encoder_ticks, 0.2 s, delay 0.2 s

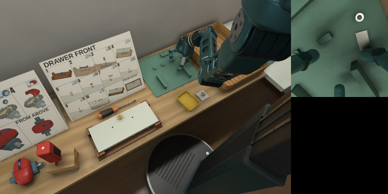R joints 65 19 71 46 -80 114, 344 -327 32, 11 18 -98, -99 0 -11, 71, tips 0 -43 151, 38 22 151, -37 22 151. Torso joints 720. Base. Camera 103 384 831, 28 -45 -85, -82 -57 3
2790,2266,2856,2573,1139,3346,71,0,-43,151,38,22,151,-37,22,151,720,0,0,2048

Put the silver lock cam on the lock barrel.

2749,2250,2869,2575,1166,3374,73,0,-44,151,41,23,153,-37,21,151,720,0,0,2048
